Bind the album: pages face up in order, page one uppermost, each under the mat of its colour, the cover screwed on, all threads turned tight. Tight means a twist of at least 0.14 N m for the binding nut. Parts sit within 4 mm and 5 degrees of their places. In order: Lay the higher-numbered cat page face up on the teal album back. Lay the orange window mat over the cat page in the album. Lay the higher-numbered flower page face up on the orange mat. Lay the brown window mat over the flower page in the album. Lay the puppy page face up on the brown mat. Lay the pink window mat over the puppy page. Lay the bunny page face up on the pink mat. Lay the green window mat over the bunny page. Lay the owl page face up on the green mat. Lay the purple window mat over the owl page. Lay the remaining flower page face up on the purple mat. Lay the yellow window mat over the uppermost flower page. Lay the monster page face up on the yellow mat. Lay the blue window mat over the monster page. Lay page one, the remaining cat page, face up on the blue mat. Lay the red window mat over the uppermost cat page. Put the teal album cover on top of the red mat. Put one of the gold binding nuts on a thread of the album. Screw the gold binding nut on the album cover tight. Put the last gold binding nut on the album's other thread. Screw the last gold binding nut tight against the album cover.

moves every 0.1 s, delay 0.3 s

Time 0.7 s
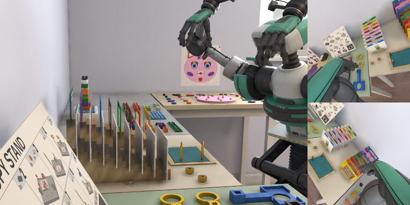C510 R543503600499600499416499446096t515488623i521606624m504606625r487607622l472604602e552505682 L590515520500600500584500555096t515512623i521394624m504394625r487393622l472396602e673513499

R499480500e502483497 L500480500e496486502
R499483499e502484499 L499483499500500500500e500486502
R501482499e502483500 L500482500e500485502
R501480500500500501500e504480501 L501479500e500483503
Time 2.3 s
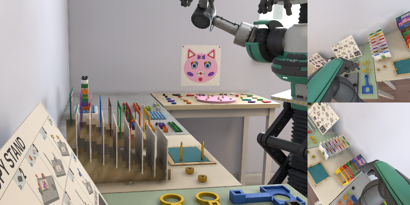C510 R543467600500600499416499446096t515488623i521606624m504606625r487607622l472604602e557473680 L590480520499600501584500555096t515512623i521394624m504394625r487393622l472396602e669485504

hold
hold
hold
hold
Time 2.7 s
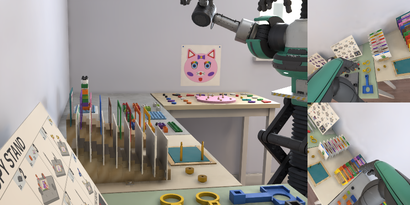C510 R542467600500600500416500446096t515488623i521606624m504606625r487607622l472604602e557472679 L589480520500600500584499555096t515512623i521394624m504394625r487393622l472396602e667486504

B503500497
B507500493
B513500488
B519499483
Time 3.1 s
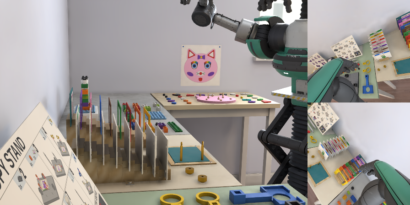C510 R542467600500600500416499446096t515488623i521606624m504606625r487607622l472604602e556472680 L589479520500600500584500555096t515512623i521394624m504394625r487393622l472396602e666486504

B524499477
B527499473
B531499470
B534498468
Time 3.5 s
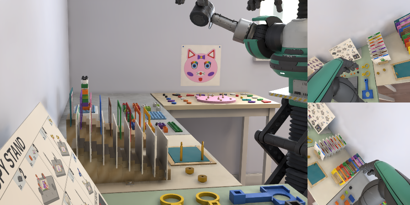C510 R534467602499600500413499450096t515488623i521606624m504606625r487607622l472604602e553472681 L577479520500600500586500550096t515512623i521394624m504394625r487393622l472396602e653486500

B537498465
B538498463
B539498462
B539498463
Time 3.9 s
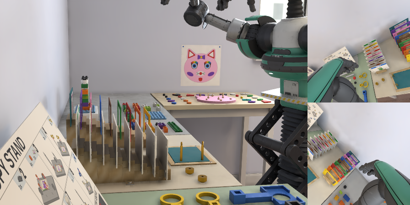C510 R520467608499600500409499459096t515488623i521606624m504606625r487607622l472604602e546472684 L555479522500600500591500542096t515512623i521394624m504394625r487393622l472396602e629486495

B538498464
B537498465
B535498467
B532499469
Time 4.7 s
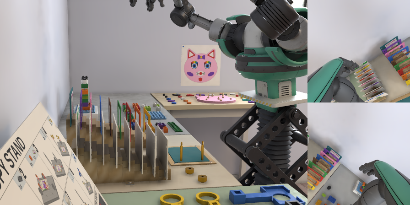C510 R491467624500600500402500478096t515488623i521606624m504606625r487607622l472604602e533472694 L507480533501600500597499522096t515512623i521394624m504394625r487393622l472396602e575486491

B508500492
hold
hold
hold
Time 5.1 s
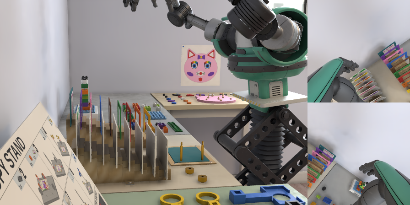C510 R485467628500600500402500482096t515488623i521606624m504606625r487607622l472604602e530472696 L498480536501600500598499518096t515512623i521394624m504394625r487393622l472396602e564486492

hold
hold
hold
hold
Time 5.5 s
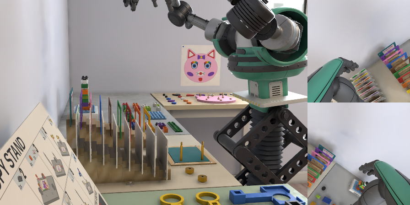C510 R486467628499600500402499482096t515488623i521606624m504606625r487607622l472604602e530472696 L499479536500600500598500518096t515512623i521394624m504394625r487393622l472396602e564486492

R501500498499500499500
R502502495496501498500
R502505491494501498500
R502508488492502496500
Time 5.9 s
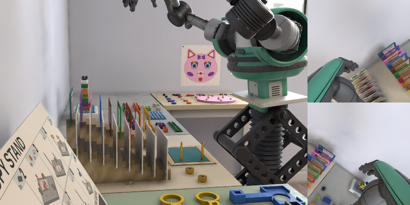C510 R486467628500600499402500482096t515488623i521606624m504606625r487607622l472604602e530472696 L498479536500600500598500518096t515512623i521394624m504394625r487393622l472396602e564486492

R503510485490502494500
R505511481487503493500e499507503
R507511478485504491500e499507503
R509512476484505488500e498507501
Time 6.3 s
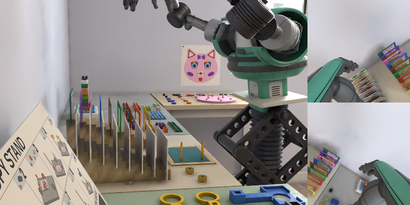C510 R487470622506599488401504485096t515488623i521606624m504606625r487607622l472604602e529475696 L498479536500600500598500518096t515512623i521394624m504394625r487393622l472396602e564486492

R511512474482506485500e498509502
R513512473480508483500
R515510472479509480500
R517510471478510476500
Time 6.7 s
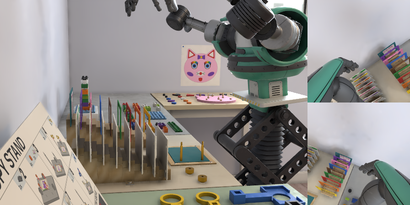C510 R491475611520591464402517489096t515488623i521606624m504606625r487607622l472604602e528478697 L499479536500600500598500518096t515512623i521394624m504394625r487393622l472396602e564486492

R519508471478511472500e498515503
R520505472479513468500e499515504
R521502473479514464500e499515503
R520500475480515460500
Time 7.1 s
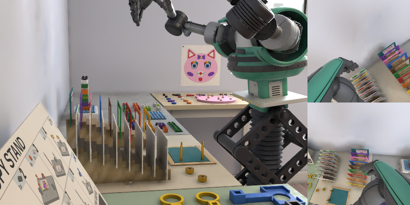C510 R499478597540563434412547493096t515488623i521606624m504606625r487607622l472604602e527485697 L498479536500600500598500518096t515512623i521394624m504394625r487393622l472396602e564486492

R518497478482515456500
R517496481484515451500
R514495484486515447500
R511495487489515444500
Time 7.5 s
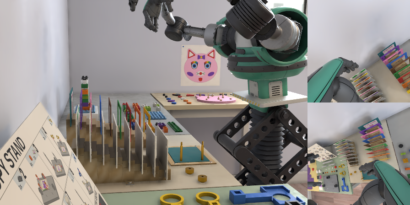C510 R508477585545514412451586488096t515488623i521606624m504606625r487607622l472604602e526492699 L498479536500600500598500518096t515512623i521394624m504394625r487393622l472396602e564486492

R508495490491513441500
R505496493493512438500
R501498495495510435500
R498501496497507433500e505522505
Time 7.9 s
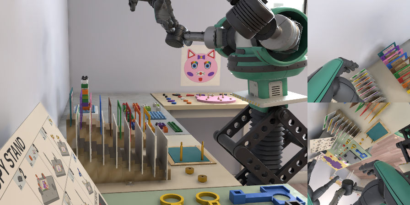C510 R511473579516469406525593474096t515488623i521606624m504606625r487607622l472604602e527500701 L498479536500600500598500518096t515512623i521394624m504394625r487393622l472396602e564486492

R496505498498505432500e505524503
R495508499498503431500e507522504
R494510500499501431500e508520505
R494512501499499431500e509519506
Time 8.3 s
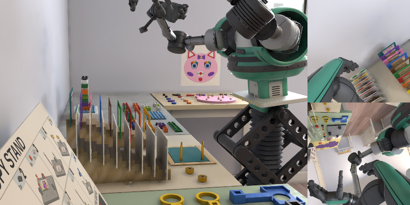C510 R509473577471471409588530463096t515488623i521606624m504606625r487607622l472604602e529508702 L498479536500600500598500518096t515512623i521394624m504394625r487393622l472396602e564486492

R494515502499498431500e509518505
R493517502498497431500e510517505
R494519502497497432500e510516505
R494521502497497434500e511515505
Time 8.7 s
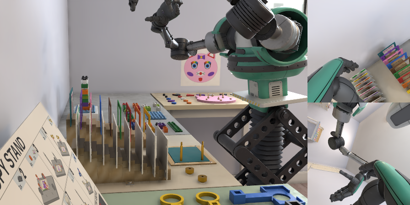C510 R506480578460509409570439464096t515488623i521606624m504606625r487607622l472604602e533516705 L498479536500600500598500518096t515512623i521394624m504394625r487393622l472396602e564486492

R494523503496497436500
R495523503495497438500
R496526503495498440500
R496527503495499443500e510511504
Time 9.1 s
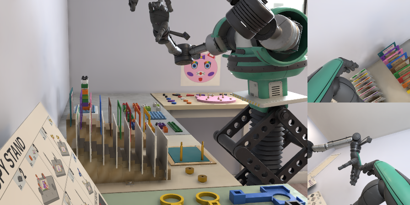C510 R504490579487531406487405470096t515488623i521606624m504606625r487607622l472604602e537522707 L498479536500600500598500518096t515512623i521394624m504394625r487393622l472396602e564486492

R497528503495500446500e509509504
R498527503495501449500e509508504
R500527503495501452500e509507504
R502528503496502456500e508505504
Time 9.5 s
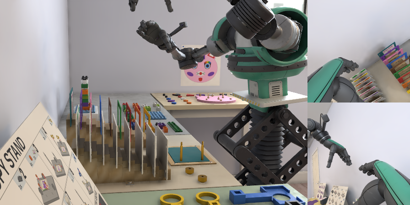C510 R503501580514522403419446476096t515488623i521606624m504606625r487607622l472604602e542527709 L498479536500600500598500518096t515512623i521394624m504394625r487393622l472396602e564486492

R503528503497503460500e507504504
R504526503498503464500
R505524503499503467500
R505521503499503471500
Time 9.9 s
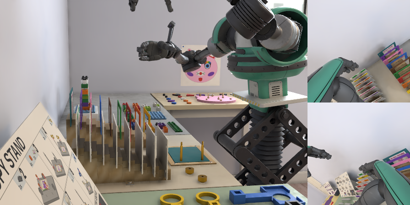C510 R504513581520502402402507481096t515488623i521606624m504606625r487607622l472604602e546530710 L498479536500600500598500518096t515512623i521394624m504394625r487393622l472396602e564486492

R505518503499503476500e505501502
R506516503500503480500e504500502
R505513502500503484500e503501502
R503510501500502488500
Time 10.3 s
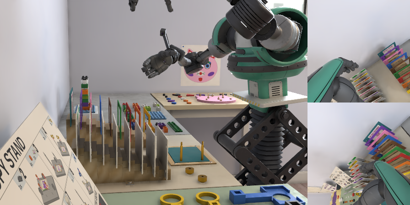C510 R505522582514492401414548484096t515488623i521606624m504606625r487607622l472604602e548532711 L498479536500600500598500518096t515512623i521394624m504394625r487393622l472396602e564486492

R502506501500501493500
R501503501500500497500
hold
hold
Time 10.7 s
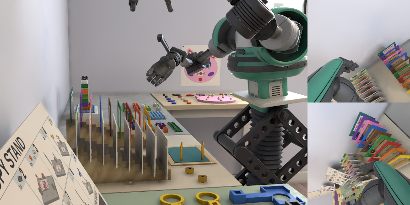C510 R507527583509489401424564486096t515488623i521606624m504606625r487607622l472604602e550532712 L498479536500600500598500518096t515512623i521394624m504394625r487393622l472396602e564486492

R501501499t500502501i500498501m500498500r500498500l500499501 L498506496t500498501i500502501m500502500r500502500l500501501e507499495
R501503497t500507501i500493501m500492500r500492500l500495503 L495513490500500501500t500493501i500507501m500508500r500508500l500505503e514501490
R501506495t500511501i500489501m500488500r500488500l500492504 L492520484500500502500t500489501i500511501m500512500r500512500l500508504
R501507494t500512500i500487500m500488500r500488500l501492504 L490525481500500502500t500488500i500513500m500512500r500512500l500508504
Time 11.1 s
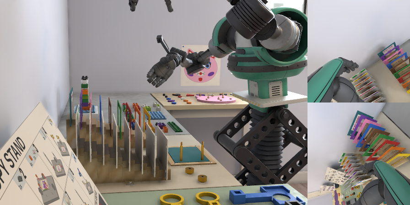C510 R507527583509489401424564486096t515488623i521605624m504606625r487606622l472604602e550532712 L498480536500600500598500518096t515512623i521395624m504394625r487394622l472396602e565486491

R502508494t500512500i500489500m500488500r500488500l501492504 L489527480500500502500t500488500i500511500m500512500r500512500l501508504
R501508495t500512500i500489500m500488500r500488500l500492503 L488526480500500502500t500488500i500511500m500512500r500512500l501508503
R501508495t500514500i500488500m500488500r500488500l500491502 L489526480499500502500t500486500i500512500m500512500r500512500l500509502
R502508495t500513500i500489500m500488500r500488500l500488501 L489527480499500502500t500487500i500511500m500512500r500512500l500512501
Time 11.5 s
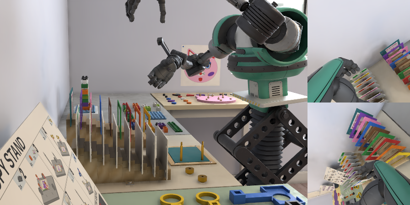C510 R507530581509489401424564486073t515503624i521590625m504591625r488591622l473595607e550535710 L494490528498600500598502518073t515497624i521410625m504409625r488409622l472405607e571491486

R502508494t500511500i500488500m500488500r500488500l500488500 L489527480500500502500t500489500i500512500m500512500r500512500l500512500
R501508494t500509500i500488500m500488500r500488500l500489500 L489527479500500503500t500491500i500512500m500512500r500512500l500511500
R501508495t500509500i500487500m500488500r500488500l500489500 L489527479t500491500i500513500m500512500r500512500l500511500
R502508495t500509500i500494500m500493500r500495500l500488500 L489527480499500502500t500491500i500506500m500507500r500505500l500511500
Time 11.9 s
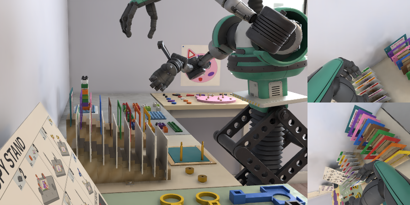C510 R508534578509489401424564486042t515518624i521575626m504575625r488575622l473580609e550539708 L489502520495600499598505518042t515482624i521425626m504425625r488424622l473420609e577497483

R502508495t500509500i500494500m500495500r500494500l500495500 L489526481500500502500t500492500i500506500m500505500r500505500l500504500
R501508495t500501499i500497499l500495500 L489526480500500503500t500497500m500503500r500504500l500505500
R501508494t500506498i500493498m500496499 L489527480t500501500i500501500m500501500
R501508494t500499500i500499500m500499500 L489527480499500502500t500495499i500504499m500502499
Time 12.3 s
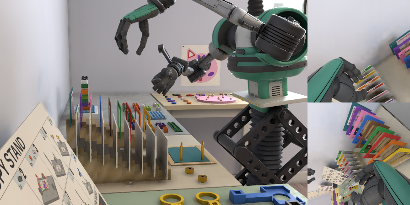C510 R508537576509489401424564486020t515529624i521564626m504564625r488565622l472567609e551542705 L484514511492600498598508518020t515471624i521436626m504436625r488435622l472433609e582501481

R501508495t500505499i500498500m500499499 L489527480499500502500t500498500i500501500m500501500
R502508495t501510498i500496499m500498499 L489527480500500503500t500496499i500502499
R502508495t500499500i500501500m500501500 L489527480t500500501i500498500
R501508494t500501500i500499500m500499500 L489527479499500502500
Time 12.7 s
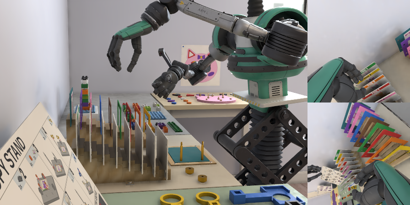C510 R509541574509489401425564486014t515532624i521560625m504562625r488562622l472564609e551545703 L479526502489599498598511517014t515468624i521440625m504438625r488438622l472436609e585505480

R501508494t499495502i500504501m500501501 L488527480499500502500
R501508495e500503496 L489526481499500503500
R502507495 L489525481t500500499
R501506495 L490523482500500502500
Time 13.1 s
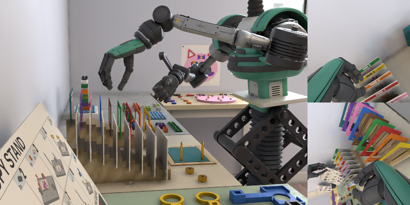C510 R509545571509489401424564486011t515534623i521559625m504561625r488562622l472564609e552548701 L474538493487599497598514517015t515468625i521438625m504438625r488438622l472436609e586508480

R501506496 L492519486500500502500
R500504498 L495514490
R501502499 L498507495
hold
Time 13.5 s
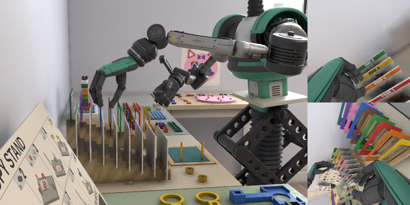C510 R510548569509489401424564486014t515532624i521561625m504562625r488562622l472564609e552549699 L470548485484599497597517517015t515468624i521438625m504438625r488438622l472436609e585511481

hold
hold
hold
L500505499500499500500
L500510498499499501500
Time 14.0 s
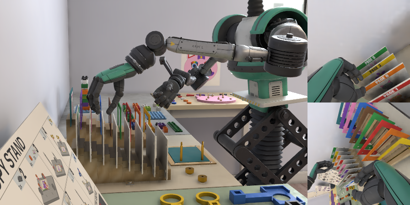C510 R510548569509489401424564486014t515532624i521561625m504562625r488562622l472564609e553550698 L470550484483599496597517517015t515468624i521438625m504438625r488438622l472436609e585511481

L501513499
L501512500t500498500i500502500m500503500r500503500l500503500
L501512500t500496500i500504500m500505500r500505500l500506500
L501510500i500504500m500505500r500505500l500506500
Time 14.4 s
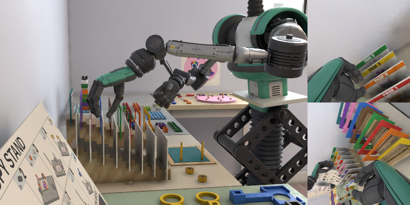C510 R510548569509489401425564486014t515532624i521561625m504562625r488562622l472564609e553550698 L470553484483598495597518517015t515468624i521438625m504438625r488438622l472436609e586512481

L501506500t500497500i500505500m500506500r500505500l500506500
Lt500497500i500505500m500506500r500505500l500506500
Lt500497500i500505500m500505499r500505500
Lt500496500i500505500m500501499
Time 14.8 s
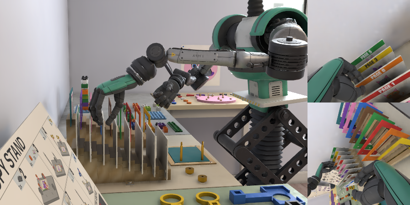C510 R510548569509489401425564486014t515532624i521561625m504562625r488562622l472564609e553550698 L470558484482598495597518517006t515464624i521443625m504444626r488444622l472443610e586513481

Lt500498499i500501499m500502499r500502499l501504500
Lt501491497i500504498m500504499r500503499
Lt501485494i499506497m500506498
Lt501484494i499507497r501503499
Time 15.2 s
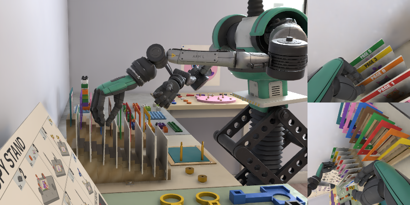C510 R510548569509489401424564486014t515532624i521561625m504562625r488562622l472564609e553550698 L470558484482598495597518517001t515463624i521447626m504447625r487447622l472448610e586513481

Li499508497m501506497r501504498l500501500
L501499500
Li500507497
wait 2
L501493500501502498500
L500485500503505495500e494491500
